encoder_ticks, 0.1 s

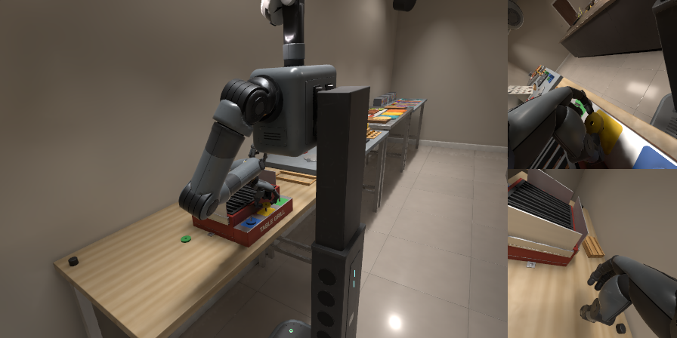R joints 4 51 0 88 83 -72 -59, 506 -433 168, 0 0 -100, 58 81 0, 39, tips 16 19 124, 26 74 125, 6 75 125, -13 40 67. L joints 17 29 -76 117 39 -58 -37, 244 -93 97, 9 -4 -100, 39 92 0, 21, tips 17 -20 108, 26 -71 109, 6 -44 65, -13 -41 58. Torso joints 875. Base. Camera -381 810 656, 57 -75 -33, -81 -58 -6
2093,2631,2048,3045,2988,1228,1371,39,16,19,124,26,74,125,6,75,125,-13,40,67,2243,2379,1187,3381,2497,1392,1629,21,17,-20,108,26,-71,109,6,-44,65,-13,-41,58,875,0,0,2048

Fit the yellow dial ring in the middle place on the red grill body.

2093,2631,2049,3046,2988,1228,1371,40,16,19,124,26,74,125,6,75,125,-13,40,67,2244,2378,1187,3374,2503,1398,1624,6,18,-23,106,26,-68,108,6,-44,65,-13,-42,58,875,0,0,2048
